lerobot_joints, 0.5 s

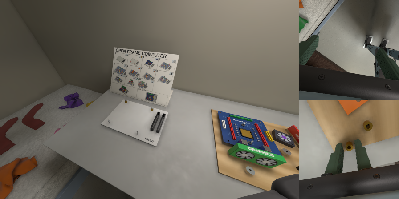R joints 127 134 -94 79 87 -89 -109, 17 -782 26, 0 0 -100, 80 -60 0, 22. L joints 128 94 -86 124 -85 98 -150, 358 460 102, -1 0 -100, 0 -100 0, 110. Torso joints 330. Base. Camera 222 -14 438, 74 -13 -66, -17 -99 0
{"right_j1.pos": 127.1, "right_j2.pos": 134.2, "right_j3.pos": -94.0, "right_j4.pos": 78.6, "right_j5.pos": 86.9, "right_j6.pos": -88.7, "right_j7.pos": -108.8, "right_grip.pos": 20, "left_j1.pos": 128.1, "left_j2.pos": 94.4, "left_j3.pos": -86.3, "left_j4.pos": 123.9, "left_j5.pos": -84.6, "left_j6.pos": 98.4, "left_j7.pos": -150.1, "left_grip.pos": 100, "t1.pos": 329.6, "forward.pos": 0.0, "left.pos": 0.0, "turn_left.pos": 0.0}

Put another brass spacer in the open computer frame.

{"right_j1.pos": 127.3, "right_j2.pos": 134.2, "right_j3.pos": -94.4, "right_j4.pos": 78.6, "right_j5.pos": 86.8, "right_j6.pos": -88.4, "right_j7.pos": -108.8, "right_grip.pos": 9, "left_j1.pos": 128.1, "left_j2.pos": 94.4, "left_j3.pos": -86.3, "left_j4.pos": 123.9, "left_j5.pos": -84.6, "left_j6.pos": 98.4, "left_j7.pos": -150.1, "left_grip.pos": 100, "t1.pos": 329.6, "forward.pos": 0.0, "left.pos": -0.1, "turn_left.pos": 0.0}
